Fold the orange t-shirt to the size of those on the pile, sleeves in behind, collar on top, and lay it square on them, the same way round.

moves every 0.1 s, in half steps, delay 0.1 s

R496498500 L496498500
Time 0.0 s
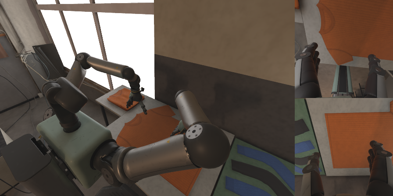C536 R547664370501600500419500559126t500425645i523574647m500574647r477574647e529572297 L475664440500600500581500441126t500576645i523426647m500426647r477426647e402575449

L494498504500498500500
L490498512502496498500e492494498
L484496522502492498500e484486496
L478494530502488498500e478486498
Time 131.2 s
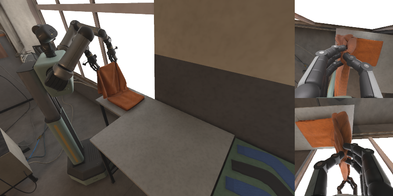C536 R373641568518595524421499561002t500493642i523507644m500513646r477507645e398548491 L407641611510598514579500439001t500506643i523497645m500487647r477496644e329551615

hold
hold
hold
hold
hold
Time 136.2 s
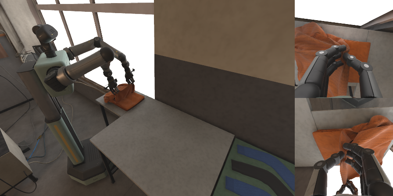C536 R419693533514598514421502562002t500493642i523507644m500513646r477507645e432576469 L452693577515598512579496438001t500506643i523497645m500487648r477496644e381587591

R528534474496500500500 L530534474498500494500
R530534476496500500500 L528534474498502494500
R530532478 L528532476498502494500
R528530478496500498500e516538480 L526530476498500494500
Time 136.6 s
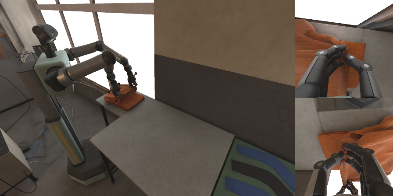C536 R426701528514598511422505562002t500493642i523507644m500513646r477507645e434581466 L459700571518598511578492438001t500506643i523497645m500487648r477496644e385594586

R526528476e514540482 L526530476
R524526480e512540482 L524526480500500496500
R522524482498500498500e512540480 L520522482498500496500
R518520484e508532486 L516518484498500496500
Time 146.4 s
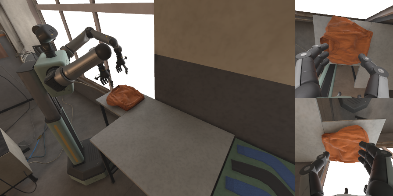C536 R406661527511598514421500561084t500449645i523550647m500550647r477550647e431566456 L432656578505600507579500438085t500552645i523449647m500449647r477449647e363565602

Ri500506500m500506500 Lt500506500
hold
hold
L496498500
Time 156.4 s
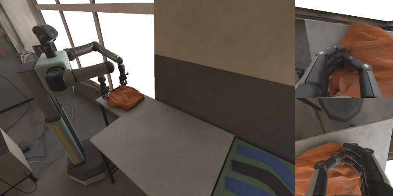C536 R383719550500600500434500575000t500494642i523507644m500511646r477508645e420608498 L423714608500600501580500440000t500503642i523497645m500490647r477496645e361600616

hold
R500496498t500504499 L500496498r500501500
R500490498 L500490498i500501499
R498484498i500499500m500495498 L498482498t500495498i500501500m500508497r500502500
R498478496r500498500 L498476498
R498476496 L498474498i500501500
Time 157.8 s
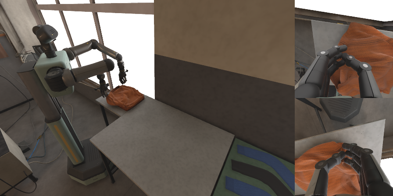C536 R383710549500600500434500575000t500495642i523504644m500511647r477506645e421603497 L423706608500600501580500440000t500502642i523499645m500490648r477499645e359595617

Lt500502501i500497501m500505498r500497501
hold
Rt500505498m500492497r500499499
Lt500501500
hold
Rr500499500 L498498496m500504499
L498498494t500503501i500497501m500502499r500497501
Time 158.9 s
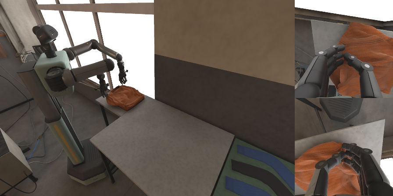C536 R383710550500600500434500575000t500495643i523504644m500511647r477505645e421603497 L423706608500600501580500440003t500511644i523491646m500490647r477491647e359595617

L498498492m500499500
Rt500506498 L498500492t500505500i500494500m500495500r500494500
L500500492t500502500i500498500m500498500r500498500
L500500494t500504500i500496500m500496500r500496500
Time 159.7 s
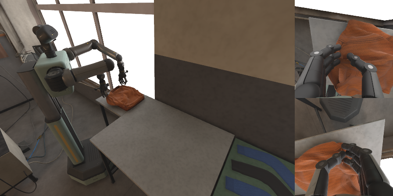C536 R383710550500600500434500575000t500496643i523503644m500512647r477504645e421603497 L423706606500600501580500440017t500518645i523483646m500483647r477483647e360596617

Rm500491497 L498510494t500502500i500499500m500498500r500499500
L500516494t500505500i500495500m500495500r500495500
Rm500492497 L500522496t500502500i500498500m500499500r500498500
L500526496500500500500t500505500i500495500m500496500r500495500
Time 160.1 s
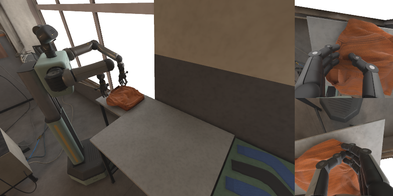C536 R383710549500600500434500575000t500497642i523502644m500510647r477503645e421603497 L423710605500600501580500440025t500522645i523480646m500479647r477480647e361598616

L500526496t500502500i500499500m500499500r500499500
L498526496t500505500i500496500m500495500r500496500
Rt500504498 L498520498t500502500i500499500m500498500r500498500
Rt500498501i500503501m500496498r500503501 L498514498t500506500i500495500m500495500r500495500
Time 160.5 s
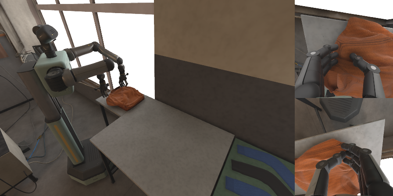C536 R383710550500600500434500575000t500497642i523502644m500510647r477503645e421603497 L423716605500600500580500440031t500525645i523477647m500476647r477477647e362602616

Rt500497501m500496499 L498510498t500509500i500493500m500493500r500492500
Lt500514500i500490500m500490500r500487500
Ri500502501m500497499 Lt500514500i500492500r500487500
Rm500497499 L500500496t500513500r500489500
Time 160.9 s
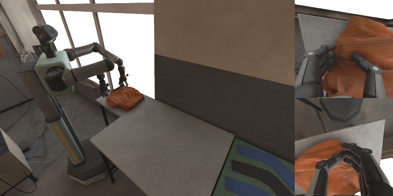C536 R383710549500600500434500575000t500494643i523505645m500509647r477506646e421603497 L423718605500600500580500440046t500532645i523469647m500468647r477468647e362602616

Lt500511500r500492500
Rt500501500
Lm500501500r500498500
Rm500497499 Lt500496500i500502500m500503500r500503500
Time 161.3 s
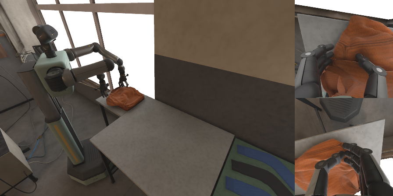C536 R383710550500600500434500575000t500494643i523506646m500509647r477506646e421603497 L423718605500600500580500440058t500541644i523466647m500466647r477459647e362603616

Lt500489499i500505499m500505499r500506499
Lt500486499i500506499m500506499r500508500
Lt500488499i500505499m500505499
Lt500493500i500504500m500504500r500505500
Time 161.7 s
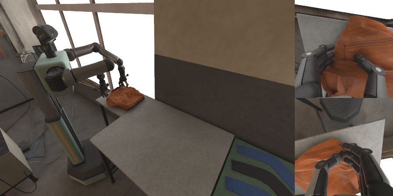C536 R383710549500600500434500575000t500494643i523506646m500509647r477506646e421603497 L423718605500600500580500440044t500532644i523470646m500471646r477465646e362603615

Li500503500m500503500r500504500
Lt500499500i500503500m500503500
hold
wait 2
L500498502t500501500
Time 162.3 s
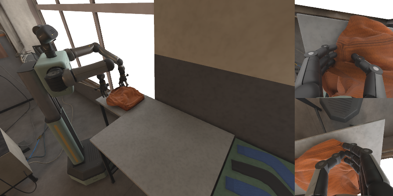C536 R383710549500600500434500575000t500494643i523506646m500509647r477506646e421603497 L423718605500600500580500440036t500528644i523474646m500475646r477469646e362603615

L502500504t500501501i500500501m500499501
L502500502t500502501i500498501m500497501
Lt500502501i500496501m500496500
Lt500503501m500496500
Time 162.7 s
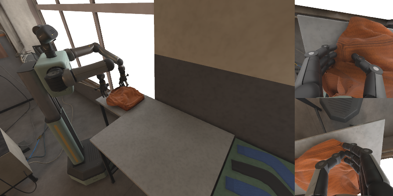C536 R383710549500600500434500575000t500494643i523506646m500509647r477506646e421603497 L423718606500600500580500440038t500529644i523474646m500473647r477469646e363603615

Lt500501501i500499500m500499500r500503500
hold
Lt500497500i500502500m500502500r500501500
Lt500493498i500505499m500504499r500502499
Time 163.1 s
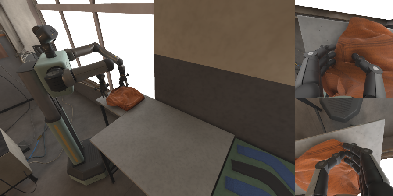C536 R383710549500600500434500575000t500494643i523506646m500509647r477506646e421603497 L423718606500600500580500440040t500529645i523472647m500471647r477472646e362603615

Lt500490497i500506499m500506499r500504499
Lt500490497i500506499m500506499r500505499
Lt500492498i500505499m500505499
Lt500493499i500504499m500504499r500504500
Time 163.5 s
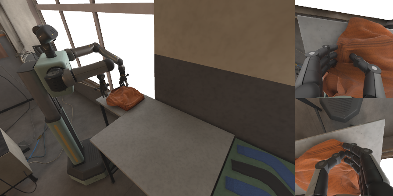C536 R383710550500600500434500575000t500494643i523506646m500509647r477506646e421603497 L424718606500600500580500440026t500521643i523478646m500477646r477475645e363603615

Li500504500m500504500r500504500
Lt500495500r500504500
Li500503500m500503500r500504500
Lt500496500i500504500m500504500r500504500
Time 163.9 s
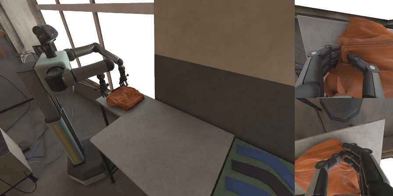C536 R383710549500600500434500575000t500494643i523506646m500509647r477506646e421603497 L424718606500600500580500440017t500516642i523482646m500481645r477479645e363603615

Lt500496499
Lt500496499i500504499m500504499r500504499
Lt500496499i500504499m500504499
Lr500503500
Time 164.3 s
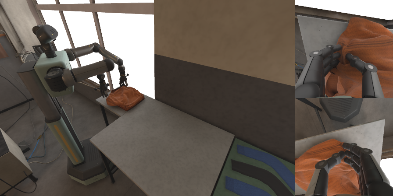C536 R383710550500600500434500575000t500494643i523506646m500509647r477506646e421603497 L424718606500600500580500440010t500512642i523486645m500485645r477483645e363603615

Lt500497500r500503500
Lt500497500i500502500m500502500
Lm500502500r500503499
Lt500497499i500502500m500502500
Lt500497499i500502500m500503500r500503500
Li500502500
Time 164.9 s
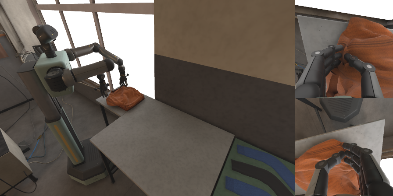C536 R383710550500600500434500575000t500494643i523506646m500509647r477506646e421603497 L424718606500600500580500440002t500508641i523490645m500489645r477487645e363603615

Lt500497499
Li500502500r500503499
Lm500503499
Lt500497499
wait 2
Li500501500
R500498498t500499500i500501500r500501500
R500496500t500495501i500505501m500501499r500505501
R502496504500498500500t500494501
R504494506500496500500t500491502i500508501m500506500r500507501
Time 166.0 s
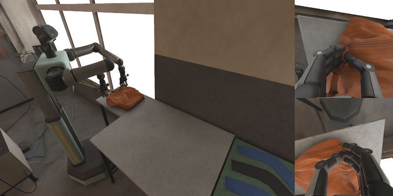C536 R383710550500600500434500575000t500492644i523508646m500509647r477508646e420603497 L424718606500600500580500440001t500508642i523492645m500489645r477488645e363603615

R504494506500496500500t500495501i500503500m500503500r500503500
R504494506500496500500t500494501i500505500m500505500r500505500
R504494508500496498500t500497500i500502500m500502500r500502500
R506494508t500495500i500505500m500505500r500505500
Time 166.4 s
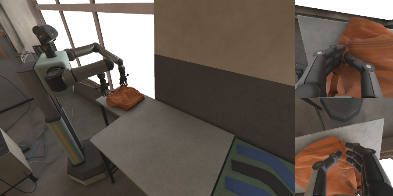C536 R384709552500600500431500573010t500485645i523513647m500513647r477513647e420602498 L424718606500600500580500440001t500508642i523493645m500489645r477488645e363603615

R504494508500496500500t500492500i500507500m500507500r500507500
R504494506t500490500i500510500m500510500r500510500
R504494506502496500500t500488500i500511500m500511500r500511500
R502496504t500488500i500512500m500512500r500512500
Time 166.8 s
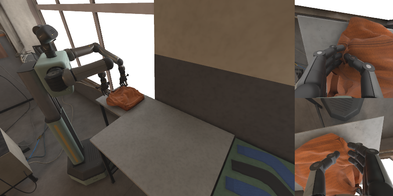C536 R386708554500600500430500571026t500477645i523522647m500521647r477521647e419601498 L424718606500600500580500440001t500508642i523493645m500489645r477488645e363603615

R502496502t500487500i500512500m500512500r500512500
Rt500488500i500511500m500511500r500511500
Rm500508500r500508500
hold
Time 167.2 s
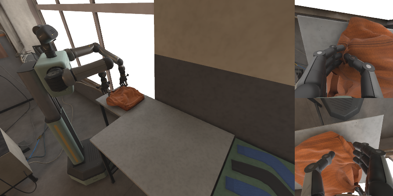C536 R386708555500600500429500570053t500464645i523535647m500535647r477535647e419601498 L424718606500600500580500440001t500508642i523493645m500489645r477488645e363603615

Ri500502500
hold
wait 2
R498500498500498500500
R498500500500494500500
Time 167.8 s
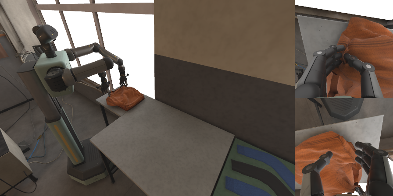C536 R386708555500600500429500570059t500461645i523537647m500538647r477538647e419601499 L424718606500600500580500440001t500508642i523493645m500489645r477488645e363603615

R498502500500490500500
R500504502500488500500t500501500m500499500r500499500
R500506502500488500500
R500510502500488500500r500499500
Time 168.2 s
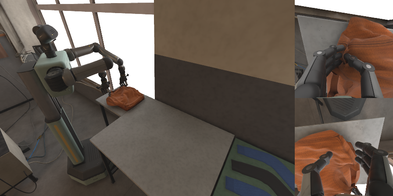C536 R386709556500600500423500564059t500461645i523538647m500537647r477537647e418601500 L424718606500600500580500440001t500508642i523493645m500489645r477488645e363603615

R502512500500488500500i500499500
R500514500500488500500
R500516500500488500500m500499500e496504508
R500518500500488500500e496504510
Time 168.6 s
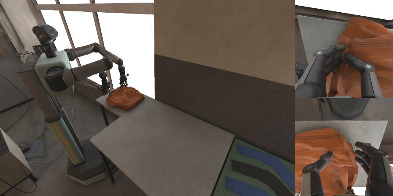C536 R386712556500600500418500557058t500461645i523537647m500537647r477537647e417602501 L424718606500600500580500440001t500508642i523493645m500489645r477488645e363603615

R500522500500490500500t500501500i500499500r500499500e494512508
R498524500502492500500e496516504 Lt500497499
R500520498e498512506
R500516498500498500500
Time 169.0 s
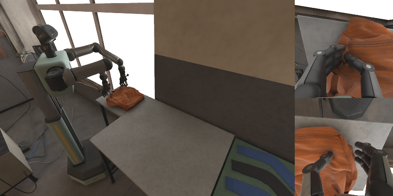C536 R386718557500600500414500552057t500462645i523536647m500537647r477537647e416604502 L424718606500600500580500440001t500508642i523493645m500489645r477489645e363603615

R500508498500498500500
Lr500502500
Lm500504499
Lt500496499
Rt500501500
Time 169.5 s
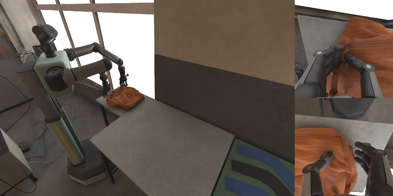C536 R387718557501600500414501551057t500462645i523536647m500537647r477537647e415605503 L424718606500600500580500440001t500507642i523493645m500488646r477489645e363603615

Li500501500
hold
Lm500505499r500502500
Li500501500
R498504498500500500500t500504500i500498500m500498500r500498500e500512500 Lt500496499
R498504498498500498500t500501500i500499500m500499500r500499500e498518500 Li500501500
R498504498498500496500t500504500i500496500m500496500r500496500 Lt500495498i500501500
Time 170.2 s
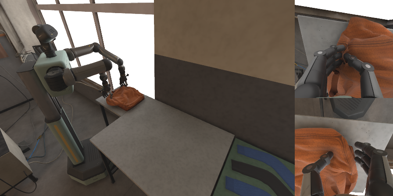C536 R387719557502600499414503551055t500463645i523535647m500536647r477536647e415606503 L424718606500600500580500440001t500507643i523494645m500489646r477490645e363603615

Ri500498500m500498500r500498500 Lm500506498r500502499
R498502500498500498500t500501500m500499500r500499500e494510504 Lt500495498i500501500
Rt500504500i500497500m500497500e498516500
R498504498t500503500i500498500m500498500r500498500
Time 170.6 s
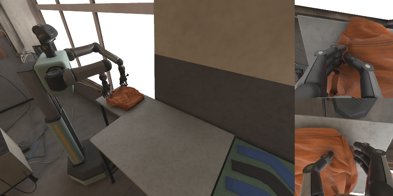C536 R386719557504600497414505551053t500464645i523533647m500534647r477535647e414608504 L424718606500600500580500440001t500507643i523494645m500489646r477491645e363602615

Rt500506499i500497499m500497499r500496499 Li500501500r500502500
Rm500497499
Rt500506499i500498499
Lt500494498
R500502496t500505500i500499500r500496500
Rt500505500 Lm500507498
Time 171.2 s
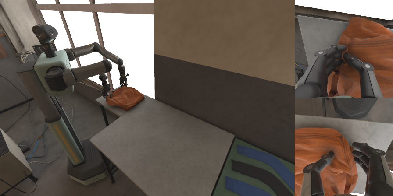C536 R387719557504600497414505551047t500466644i523530646m500530646r477534646e414608504 L424718606500600500580500440001t500507643i523495645m500488646r477491645e363603615

Rm500499500r500495500 Li500501499r500502499
Ri500499500
Rt500506499i500498500m500498500r500496499 Li500501500
R498502498t500507499i500497500m500497500r500496500
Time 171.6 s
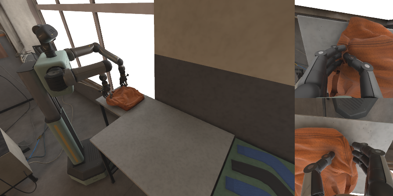C536 R387719557505600497414506551044t500467644i523529646m500529646r477530646e414608504 L424718606500600500580500440001t500507643i523496644m500488647r477492645e363603615

Rt500508499i500497500m500497500
Rt500509499i500497500m500497500r500496500
Rt500509499i500496500m500496500r500496500
Rt500509498i500496499m500496499r500495499
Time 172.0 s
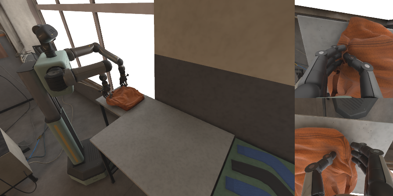C536 R387719557505600497414506551035t500473644i523525646m500525646r477527646e414608504 L424718606500600500580500440001t500507643i523496645m500488647r477492645e363603615

Rt500509498i500495499m500495499r500495499
Rt500508498i500496499m500496499r500495499
R500500496i500496500m500496500
Rt500506499i500497500m500497500r500496500
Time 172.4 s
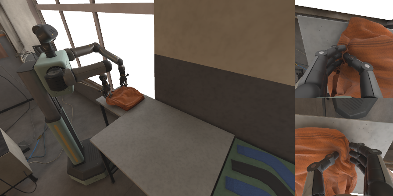C536 R387719557504600497414505551024t500479642i523520645m500521645r477522645e414608504 L424718606500600500580500440001t500507643i523496645m500488647r477492645e363603615

Rt500505499i500497500m500497500
Rt500505499i500497500m500497500r500497500
Rt500505500i500497500m500497500r500497500
Rr500497500
Rt500505500i500498500m500497500r500497500
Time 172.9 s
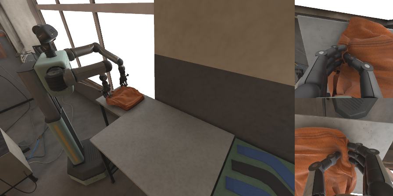C536 R387719557504600497414505551017t500483643i523517645m500517645r477518645e414608504 L424718606500600500580500440001t500507643i523496645m500488647r477492645e363603615

Rt500505499i500497500m500497500r500497500
Rt500506499i500497500m500497500r500497500
Ri500497500m500497500r500496500
Rt500506498m500497499r500496499
Ri500497500m500497500r500496499
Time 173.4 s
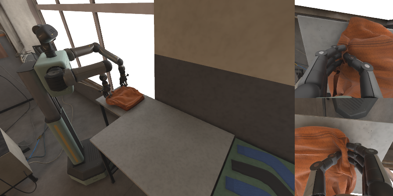C536 R387719556504600497414505551010t500486642i523513645m500514645r477514646e414608504 L424718606500600500580500440001t500507643i523496645m500488647r477492645e363603615

Rt500506498m500497499
Rt500505499
Rt500505499i500498499m500497499r500497499
hold
Rt500505499
Rm500497500
hold
Rt500505498i500498500
Rr500497499
R496494498m500497499 L498494498
R496486496t500506498 L498486496
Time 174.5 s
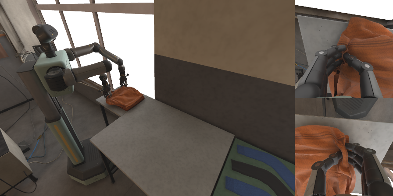C536 R387719556504600497414505551006t500488643i523510645m500512646r477512645e414608503 L424718606500600500580500440001t500507643i523496645m500488647r477492645e363602615

R498476494502502502500t500504499m500498499r500498500 L498476496
R498466492504504504500t500500501i500501501m500499500r500500501 L500470496m500508498
R496458488504504504500t500499501 L500462494r500502500
R496456486504504504500 L500458494i500501500
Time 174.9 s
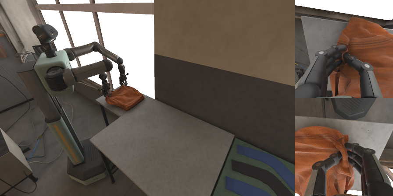C536 R387713556502600499415503552006t500489643i523510645m500512646r477512646e418604500 L424713606500600500580500440000t500507643i523496645m500489647r477492645e361599616

R494456486t500501500r500499500 L500458494t500493497
R494454486500504502500r500498500 L498458494
R492456484 L498458496m500508497
R492458482500504500500i500499500m500499500e510468486 L500458496i500501499r500502499
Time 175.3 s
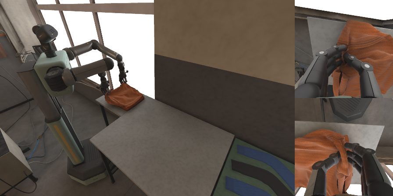C536 R386703553500600500416500555005t500488643i523510646m500511646r477512646e421599496 L424704605500600500580500440000t500507643i523496645m500489647r477493645e360594617

R490458480 L500458494
R490456478500502500500e504460488 L500456492
R488458476500504500500t500502500m500499500e502454490 L500456494r500501500e502474492
R486458474e502460488 L500458494
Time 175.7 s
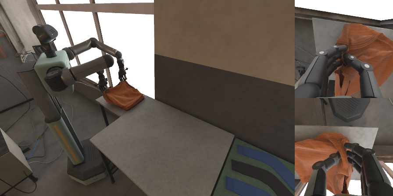C536 R384694549500600500417500556005t500488644i523510646m500511646r477511646e422590494 L424695604500600500580500440000t500507643i523497644m500489647r477494644e358588617

R484460472500502500500i500499500m500498500r500499500e504470486 L502458492
R486462472498504500500e506476484 L500458492
R488466474t500502499r500498499e500470488 L500462494
R486470476500502500500i500499500m500498499e496456488 L502466494
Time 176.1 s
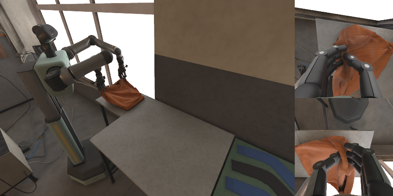C536 R381686544500600500419500559004t500489644i523509646m500510646r477511646e422583491 L425686603500600500580500440000t500507643i523497644m500489647r477495645e357584616

R488476480500502500500e496464490 L500474494
R492484484r500499500 L500480496
R496490490
hold
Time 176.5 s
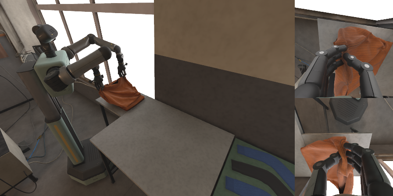C536 R379682541501600500420500559003t500489644i523508646m500510646r477510646e422578489 L425681603500600500580500440000t500507643i523497644m500489647r477495645e357581616

hold
R498500498
hold
hold
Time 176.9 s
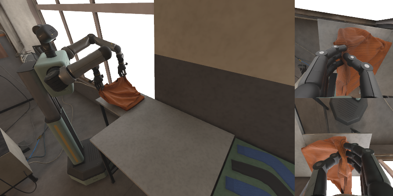C536 R379682540500600500420500559003t500489644i523508646m500510646r477510646e422578489 L425682603500600500580500440000t500507643i523497644m500489647r477495645e357582616

L498496496
hold
hold
hold
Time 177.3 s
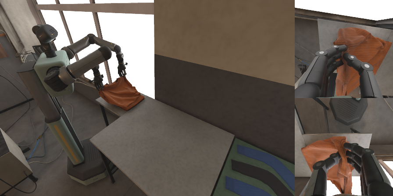C536 R379682540500600500420500559003t500489644i523508646m500510646r477510646e422578489 L425681603500600500580500440000t500507643i523497644m500489647r477495645e357581616

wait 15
R498496498
R498490498e502492498 L498490498e504494498
R498478496e502480498 L498476498e504480498
R498464496e502466498 L498464496e506468496
R498454496e502458496 L498452496e504460496
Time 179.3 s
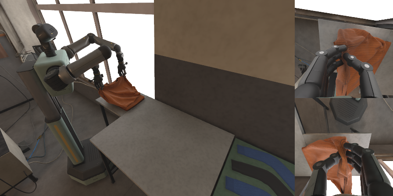C536 R379678540500600500420500559003t500489644i523508646m500510646r477510646e422574489 L425678603500600500580500440000t500507643i523497644m500489647r477495645e357577616

R498448498e502456496 L498446496e504458496
R498450498e502458496 L498450498e504460498
R498458498e502460498 L498458498e506462498
R500460496e502460498 L498460498e506462496
